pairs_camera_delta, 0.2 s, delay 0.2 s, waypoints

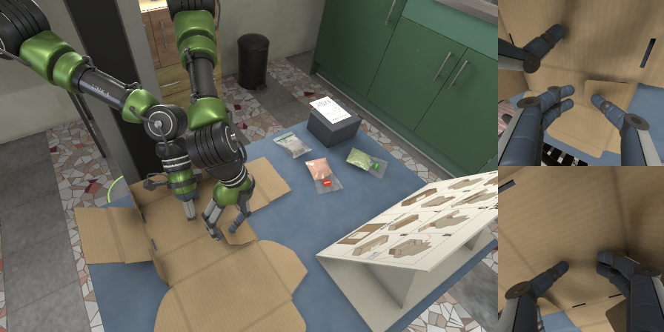R -143 102 721, 4 62 78, -24 -75 61, 40, tips 0 -26 143, 12 31 144, -12 29 146. L -58 147 659, -23 85 48, 84 -8 54, 24, tips 0 24 147, 12 -18 146, -12 -18 147. Base. Camera 640, 3 -64 -77

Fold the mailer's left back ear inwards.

R: position x=-2 y=+8 z=+9 rotation rx=-0.2 ry=+0.4 rz=-0.2 grip=+9 thumb thumb_x=+0 thumb_y=-6 thumb_z=+2 index index_x=+0 index_y=+2 index_z=+3 middle middle_x=+0 middle_y=+3 middle_z=+1 | L: position x=+49 y=-38 z=-16 rotation rx=+5.1 ry=-1.7 rz=+1.5 grip=-3 thumb thumb_x=+0 thumb_y=-3 thumb_z=+0 index index_x=+0 index_y=-1 index_z=+0 middle middle_x=+0 middle_y=+0 middle_z=+0 | base forward=+0 left=+0 turn_left=+0.0
